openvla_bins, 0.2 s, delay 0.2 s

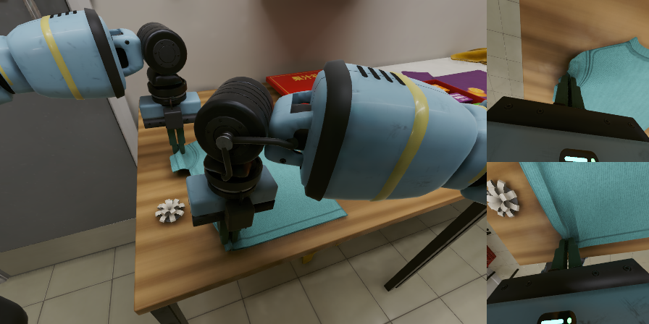R -24 117 360, -8 77 63, 94 -14 30, 5. L -148 -32 508, -5 76 64, 95 -17 27, 3. Base. Head 17 41. Camera 351, 0 -75 -66

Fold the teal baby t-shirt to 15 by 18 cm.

131 127 128 124 122 135 14 137 121 126 126 124 133 2 128 128 128 128 128
